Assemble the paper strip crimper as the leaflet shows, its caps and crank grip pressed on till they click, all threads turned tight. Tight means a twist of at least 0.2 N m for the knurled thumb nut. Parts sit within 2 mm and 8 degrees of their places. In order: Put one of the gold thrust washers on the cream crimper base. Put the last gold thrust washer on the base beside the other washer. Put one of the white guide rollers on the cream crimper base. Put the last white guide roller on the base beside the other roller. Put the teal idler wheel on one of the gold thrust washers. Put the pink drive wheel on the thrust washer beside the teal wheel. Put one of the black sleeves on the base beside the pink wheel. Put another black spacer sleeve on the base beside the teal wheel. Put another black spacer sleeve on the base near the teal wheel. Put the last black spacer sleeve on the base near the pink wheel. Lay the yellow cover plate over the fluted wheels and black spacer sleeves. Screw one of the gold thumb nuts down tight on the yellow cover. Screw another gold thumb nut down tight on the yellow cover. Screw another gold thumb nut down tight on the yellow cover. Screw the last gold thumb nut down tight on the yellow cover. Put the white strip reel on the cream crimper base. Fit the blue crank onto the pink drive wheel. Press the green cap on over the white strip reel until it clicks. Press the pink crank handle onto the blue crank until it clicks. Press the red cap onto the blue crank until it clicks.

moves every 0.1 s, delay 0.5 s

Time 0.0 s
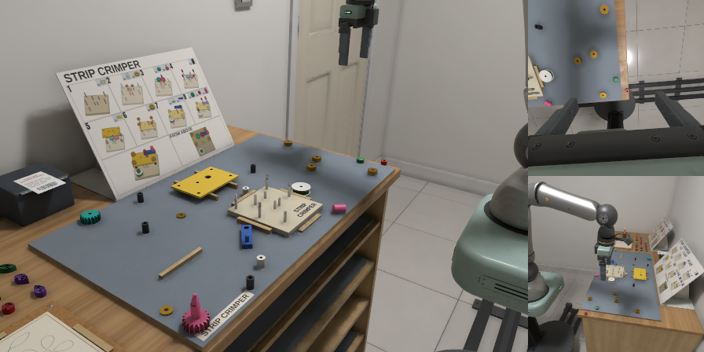C526 R557555532500600500557500582110e624488472

hold
B500503500
B500511500
B500522500
B500534500
B500543500
B500551500
B500557499
B500562499
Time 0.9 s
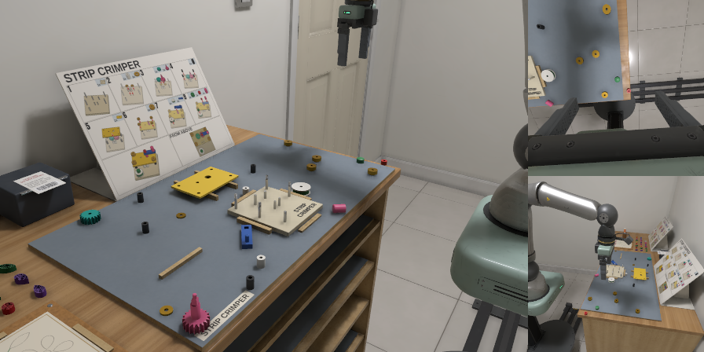C526 R556555531500600500557500582110e622488470

B500565500
B500566500
B500564500
B500561500
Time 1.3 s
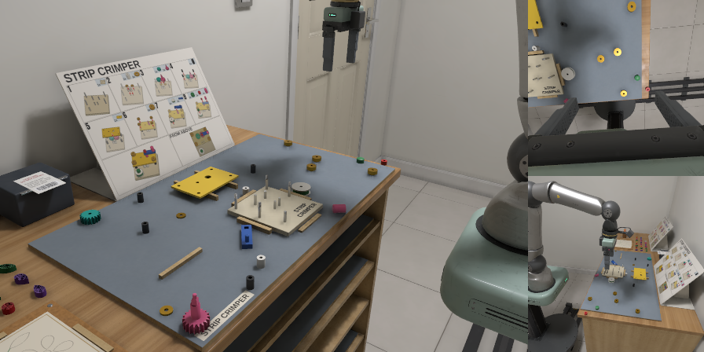C526 R544555513500600500557500582110e612488456

B500556500
B500549499
B500541499
B500531500
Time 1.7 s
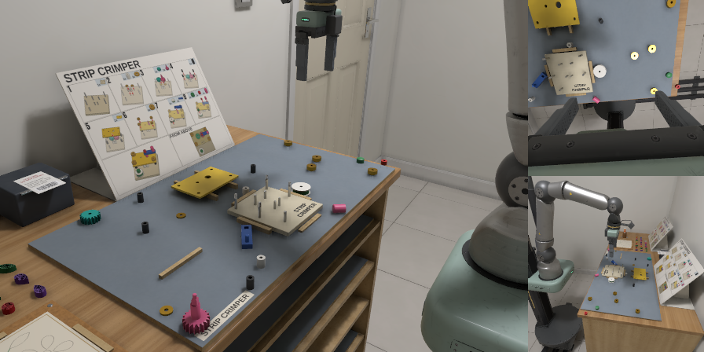C526 R527555490500600500557500582110e596488432

B500521500
B500510500
hold
hold
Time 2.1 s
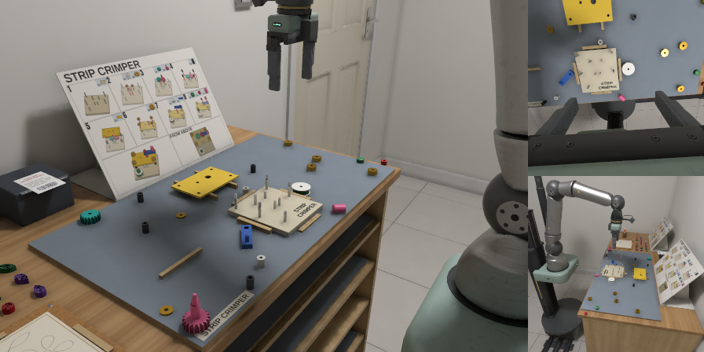C526 R514555470500600500557500582110e582488412

hold
hold
hold
R500497500
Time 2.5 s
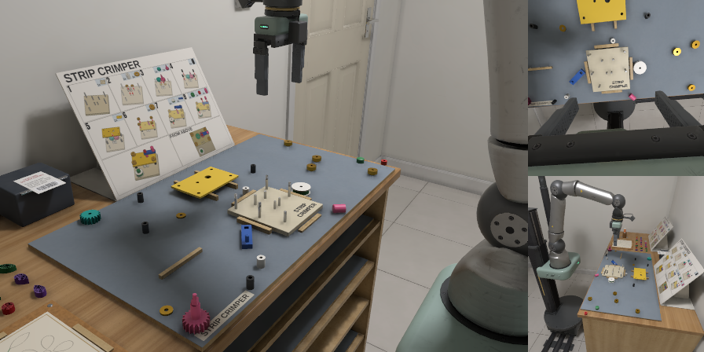C526 R509555464500600500557500582110e576488403

R500490500e500491500
R500482500e500482500
R500477500e500478500
R500475500e500479500
R500477500e500480500
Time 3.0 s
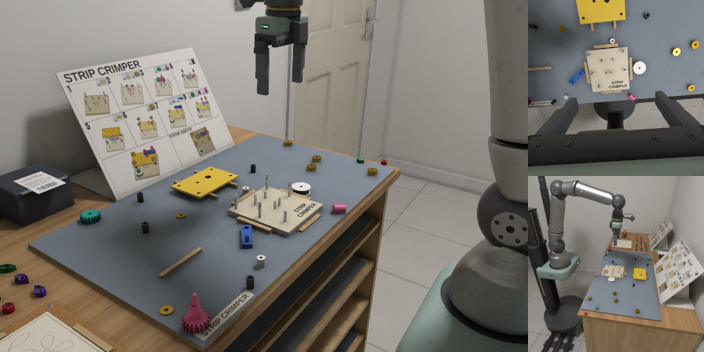C526 R509555464500600500557500582110e576488404

R500481500e500480500
R500482500e500480500
R500483500e500480500
R500488500e500481500
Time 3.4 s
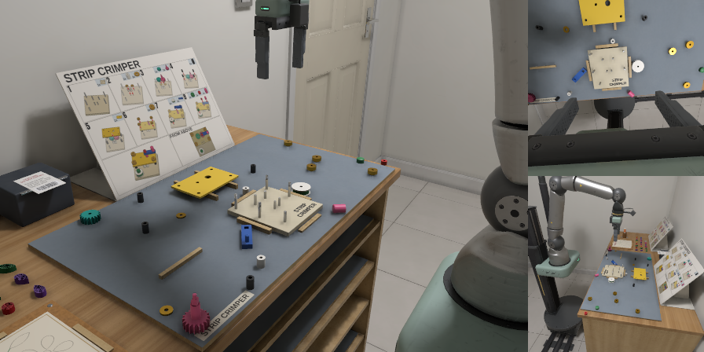C526 R509547464500600500557500582110e576482404

R500495500
hold
hold
hold
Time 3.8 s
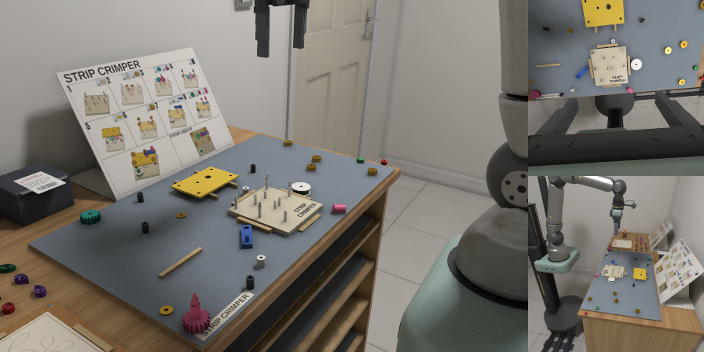C526 R509537464500600500557500582110e576473403

hold
R494508498500498500500
R487517497500495500500
R479528495500491500500
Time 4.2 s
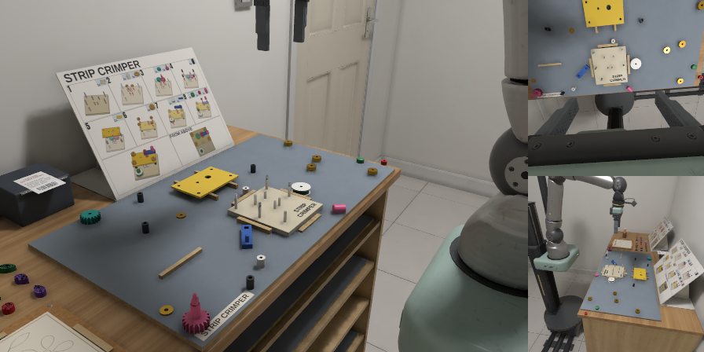C526 R509536464500600500557500582110e576468404

R474537493500489500500
R470542492500488500500
R469543492500487500460
R470542492500487500460
R470542491500488501460
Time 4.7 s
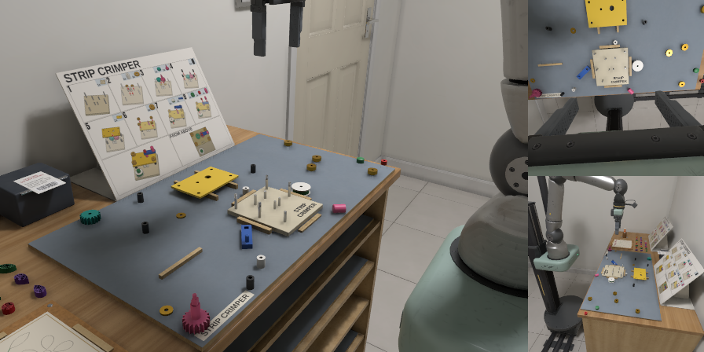C526 R507539463500600500554500584110e574468405

R469542492500488501462
R469542492501487500500
R469543492501487500500
R470542492500488501500
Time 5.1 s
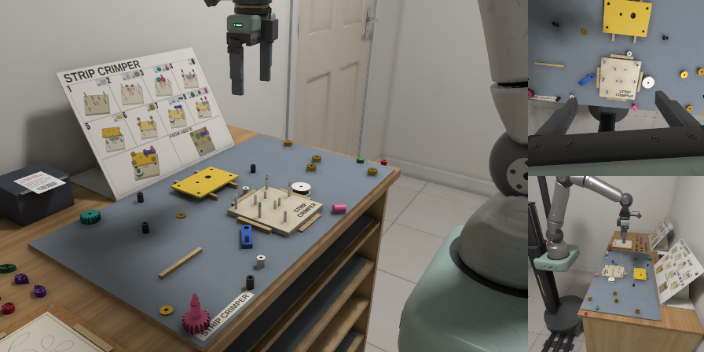C526 R494557460500600500538500592104e565472410

R471543493500488501500
R471544492500487501500
R474545492500487500500
R477544494500488500500
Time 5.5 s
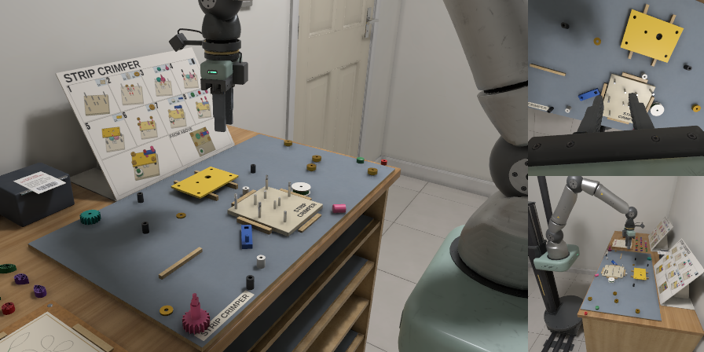C526 R481576456501600500519500598036e552479417

R483539496500490501500
R491532498500492501500
R496520499500495501500
R498510500
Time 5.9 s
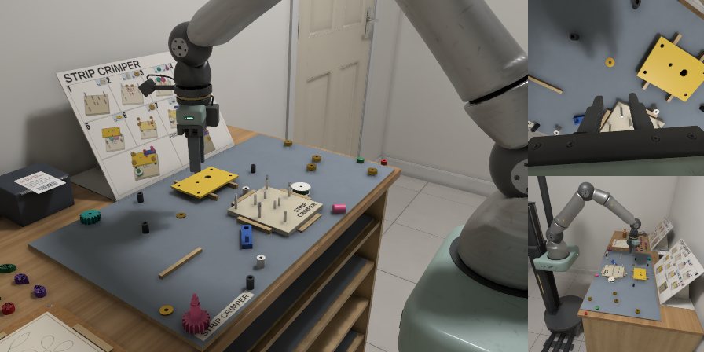C526 R467595453500600500500500600036e539490422

R500503500501499500500
hold
R500499500500500500500
hold
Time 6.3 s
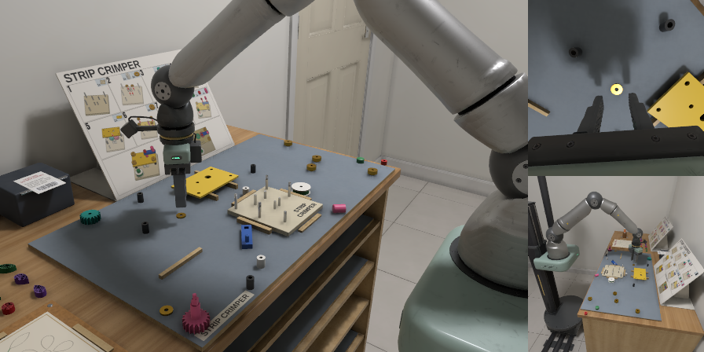C526 R460612451500600500484500599036e529501426

hold
hold
R500501500
R500503500
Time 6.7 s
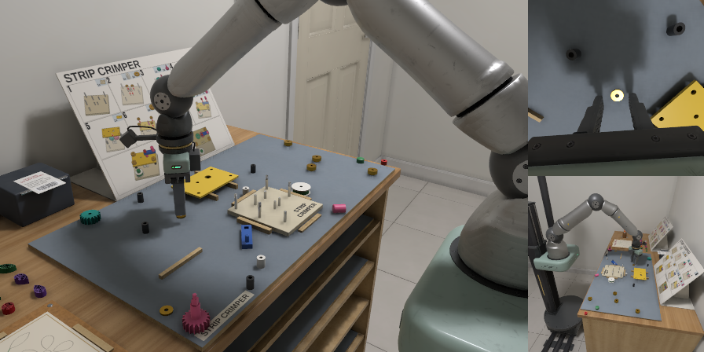C526 R459615450500600500482500598036e528502426

R500504501
R500505501
R500505501
R500504500
R500504500
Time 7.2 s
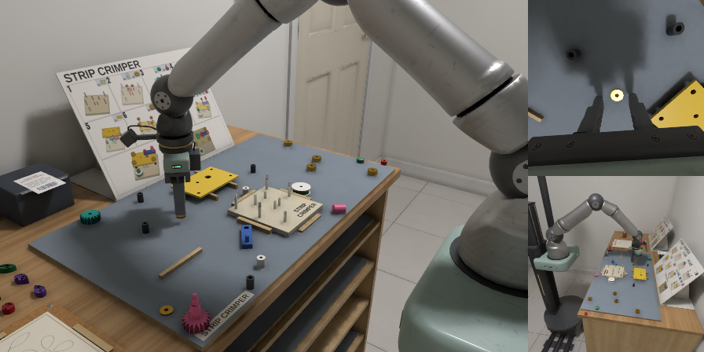C526 R459615451500600500482500598036e528502426

R500505500
R500504500
R500503500
R500504500
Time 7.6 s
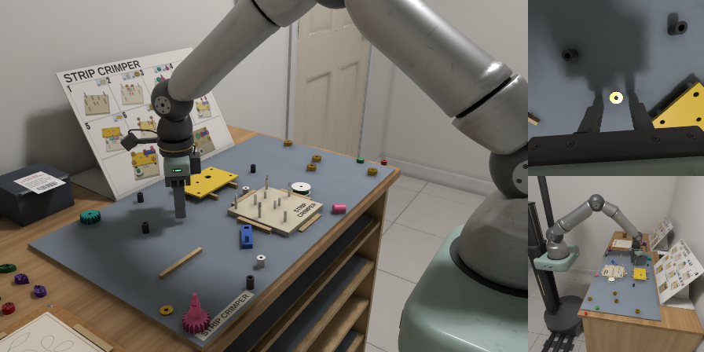C526 R459617451500600500482500598036e527503427

R499504500
R499504500
R500500500
hold
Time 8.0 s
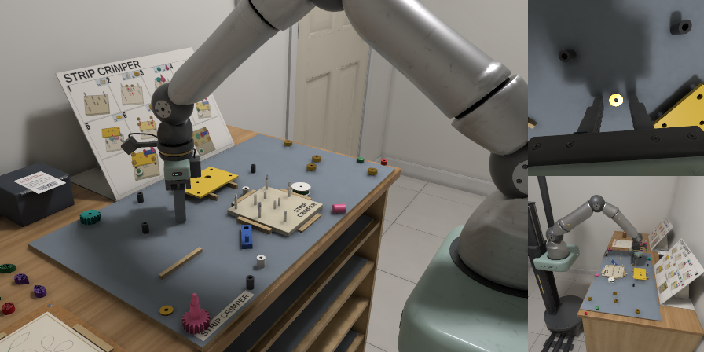C526 R459619451500600500482500598036e527504427

hold
hold
hold
hold
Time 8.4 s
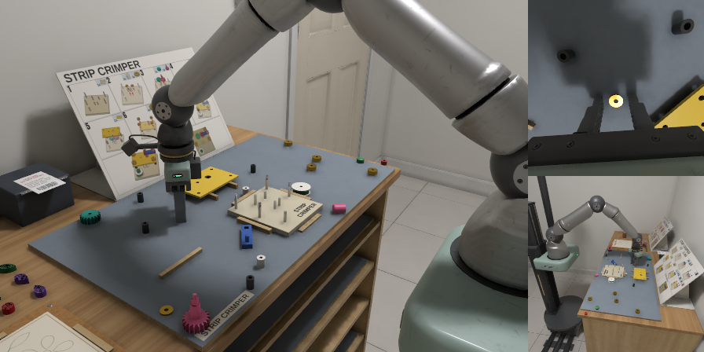C526 R459620451500600500482500598036e526505427

hold
hold
hold
hold
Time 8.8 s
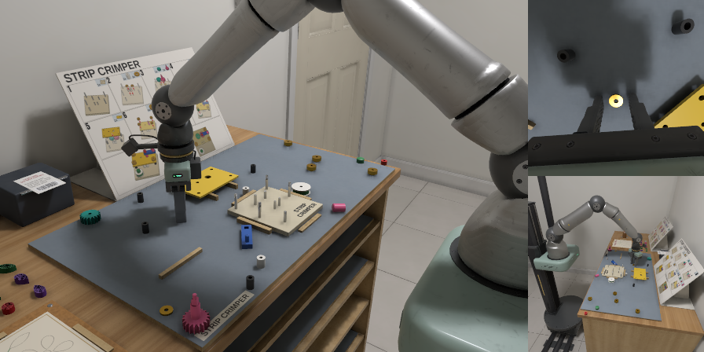C526 R460620451500600500482500598036e527505427

hold
R500500501
R500500501500500500464
hold
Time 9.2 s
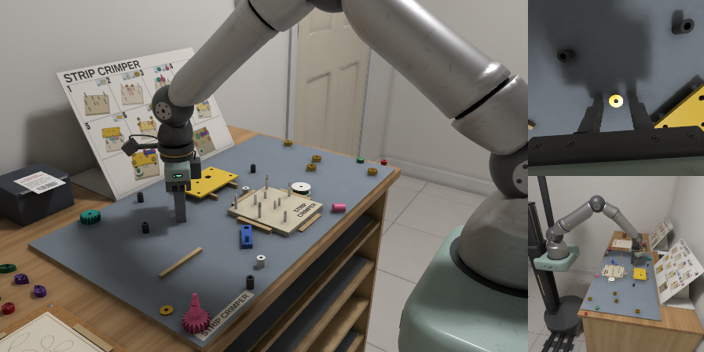C526 R460620451500600500482500598036e527505427

hold
hold
R500499500
R500492500
R501485500500499500500
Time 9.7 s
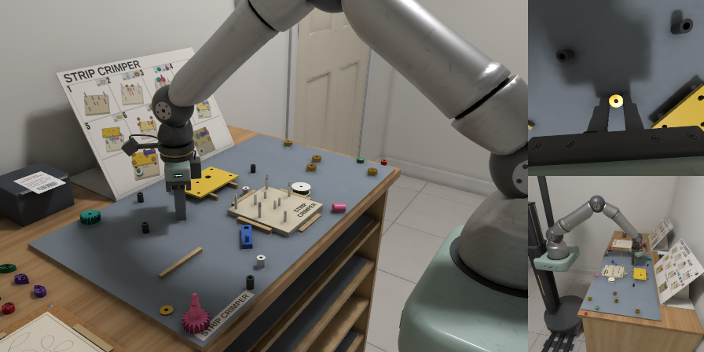C526 R460620451500600500482500598019e527505428

R508479501500493500500
R517476503500486500500
R524478505500483500500
R529484505500483500500
R531489506499484499500
R533491506499484499500
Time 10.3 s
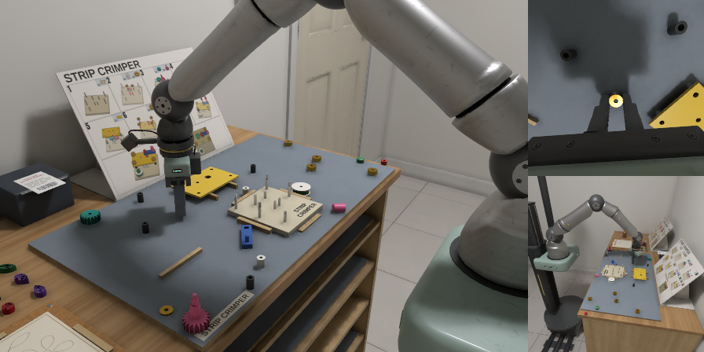C526 R460616451500600500481500598018e528503427

R533493506500483500500
R533494506500483500500
R533497506500483500500
R533500506500484500500
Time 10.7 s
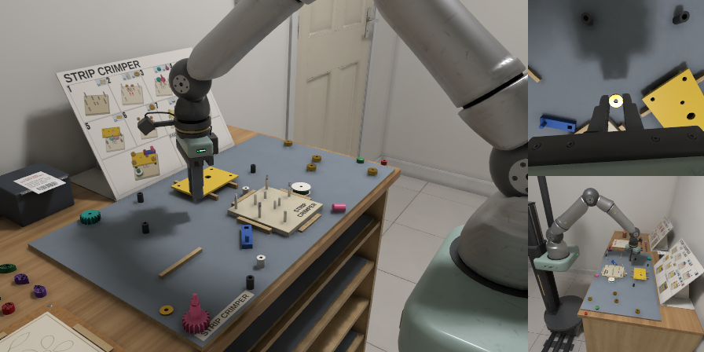C526 R468608453499600500462499592018e538494428

R529505505500485499500
R523511504500486499500
R513512503500490500500
R505508502500495500500
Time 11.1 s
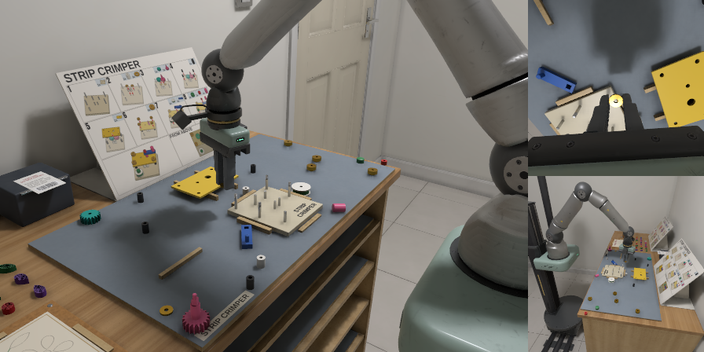C526 R482604455500600500440500580018e549487430

R501504500
hold
hold
hold
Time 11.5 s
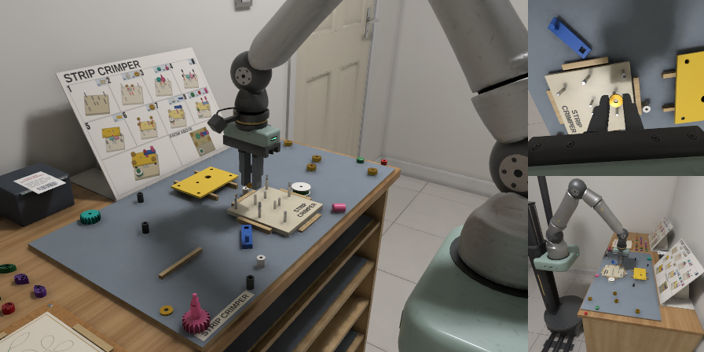C526 R496606458500600500421500561018e556484432

R500501501
R500502501
R500503501
R500503501
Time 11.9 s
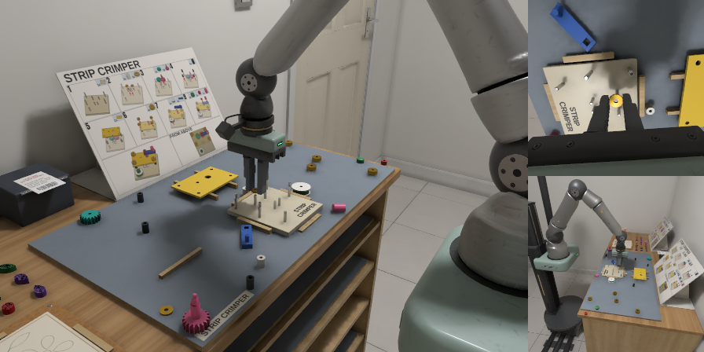C526 R498608458500600500418500557018e556485433

R500503501
R500504500
R500505500
R500505500
R500505500
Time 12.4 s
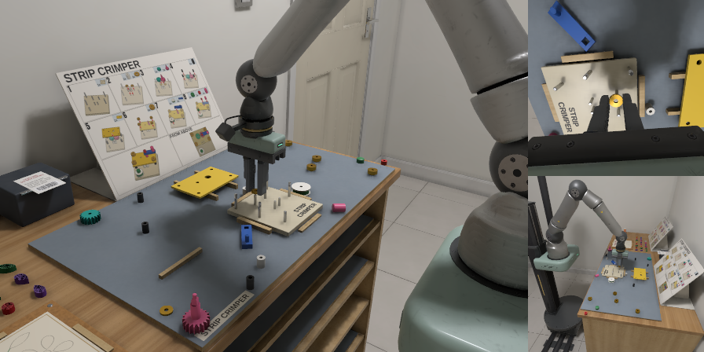C526 R498609459500600500418500557018e556486433

R501506500
R501506500
R501506500
R501506500500500500500
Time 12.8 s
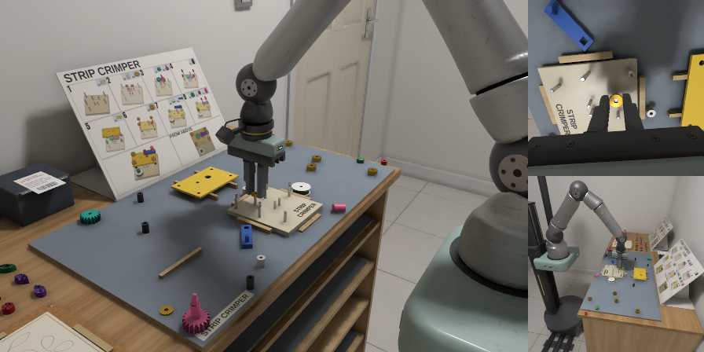C526 R498611459500600500418500557018e555486434

R501505500
R501505500
R501506500
hold
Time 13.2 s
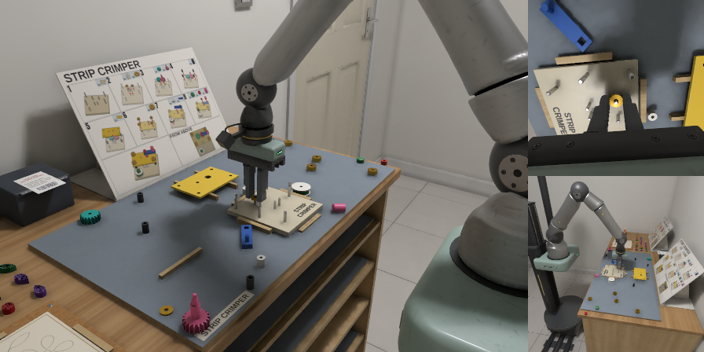C526 R498613459500600500418500557018e554487435

R501502500
hold
hold
hold
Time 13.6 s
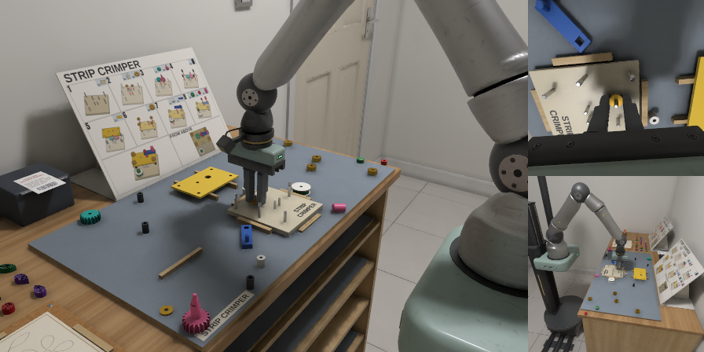C526 R498616459500600500418500557018e553488436

R501500500500500500510
R501500500500500500509
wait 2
R499495500
R499488500
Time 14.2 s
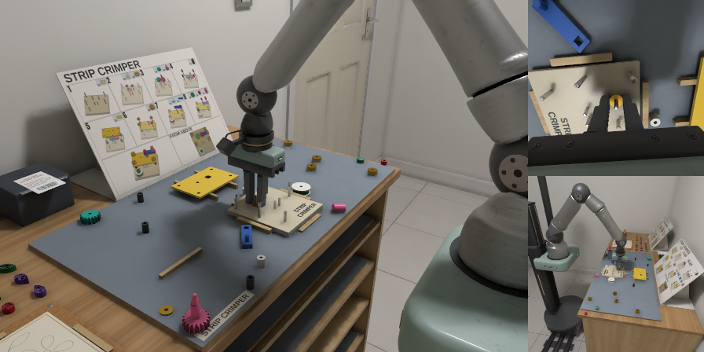C526 R498616459500600500418500557018e552489436

R498480497
R497473491
R492475480
R485484465
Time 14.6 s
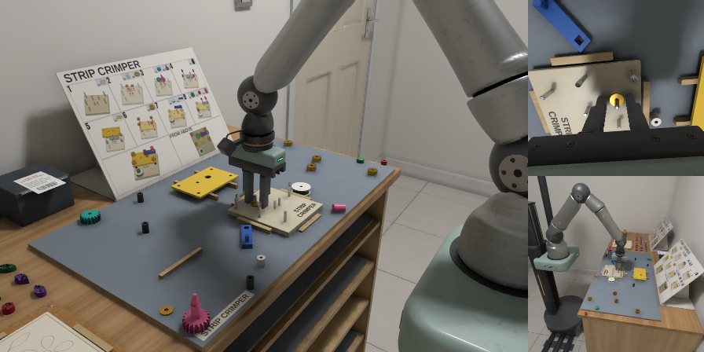C526 R498617459500600500418500557027e553489436

R480494455
R480500452
R480504452
R479505451
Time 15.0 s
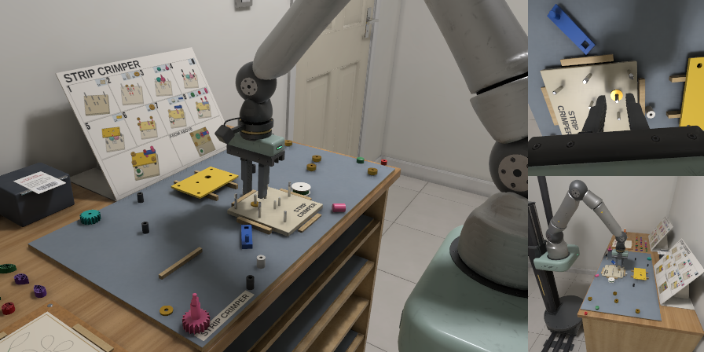C526 R497608457499600500418499557027e556485432

R479505451
R480505452
R480505452
R480504452
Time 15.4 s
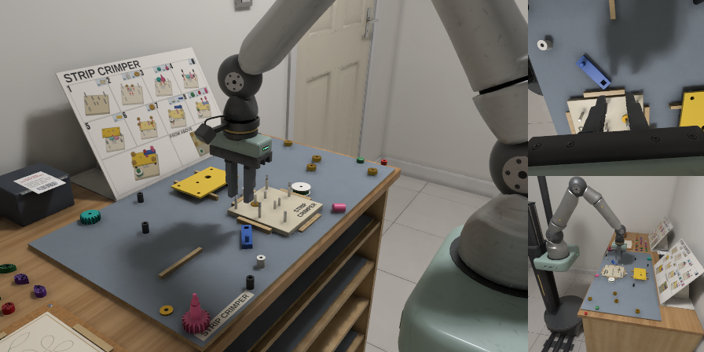C526 R491604442499600500418499557027e552482424

R480504452
R479505452
R480506453
R482507456
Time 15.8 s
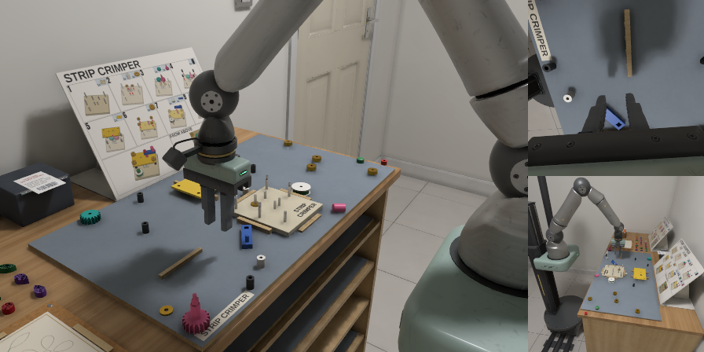C526 R481606418500600500418500557027e544483416

R486508466
R491509480
R496508491
hold
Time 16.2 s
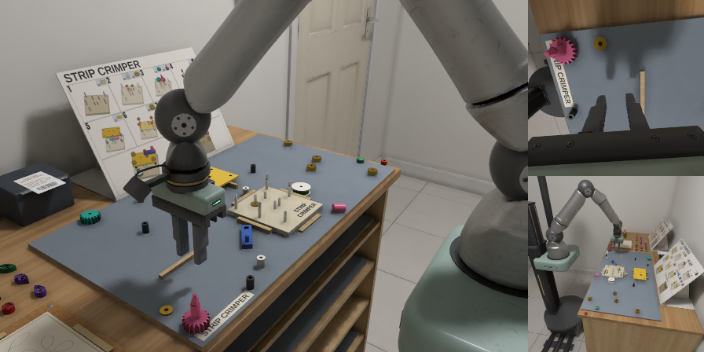C526 R473608399500600500418500557027e536486407

hold
hold
R500508500
R500515499
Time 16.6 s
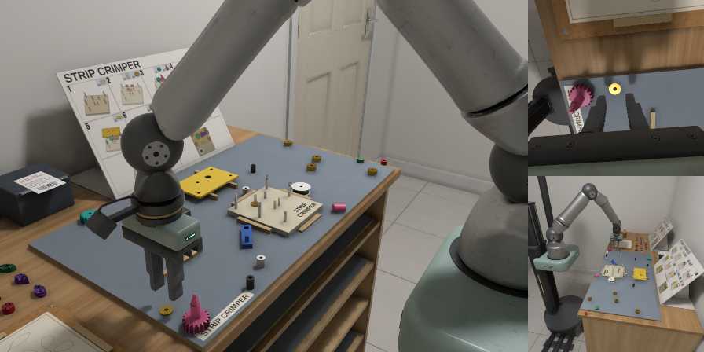C526 R466612381500600500418500557027e529491400

R500516499
R501512500
R501507500
R500502500
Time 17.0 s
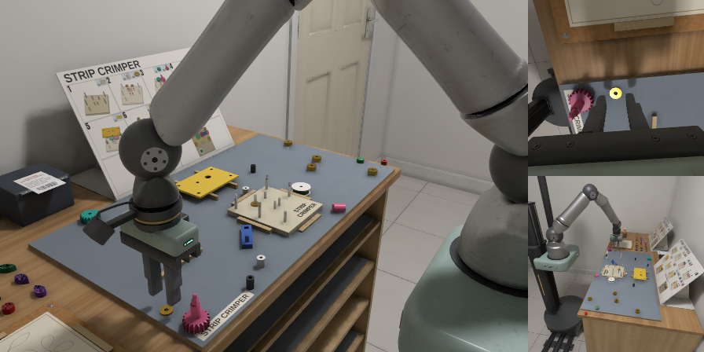C526 R466613381499600500418500557027e528491400

hold
R500500500500500500473
hold
hold
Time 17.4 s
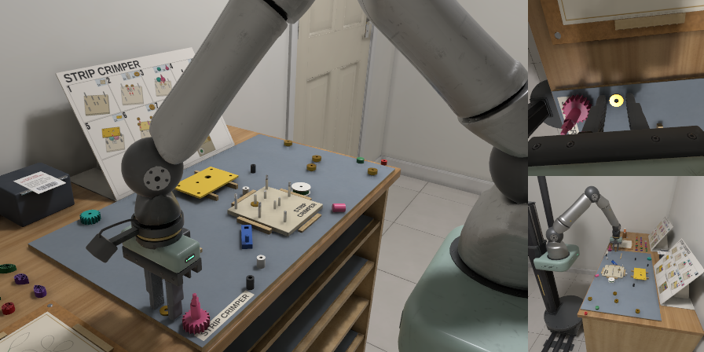C526 R466619380500600500418500557027e525494399

hold
R500495502
R501487503
R505482512
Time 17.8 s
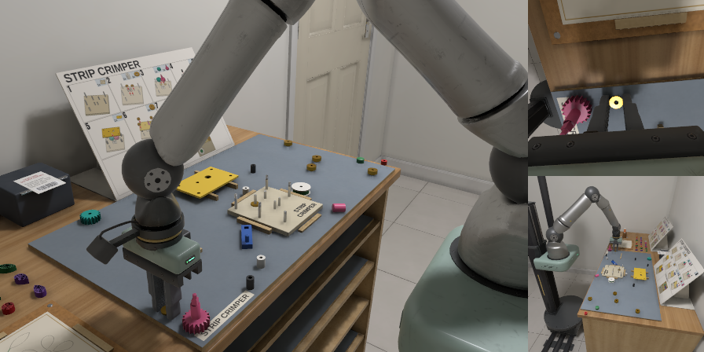C526 R466620380500600500418500557018e525495399

R511480525
R516482537
R519488542
R520493545
R520495546
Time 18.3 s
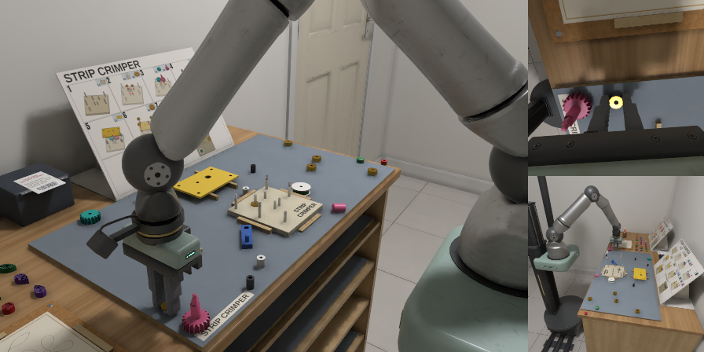C526 R466617381500600500418500557018e526493400

R520495546
R520495545
R521495546
R521495546
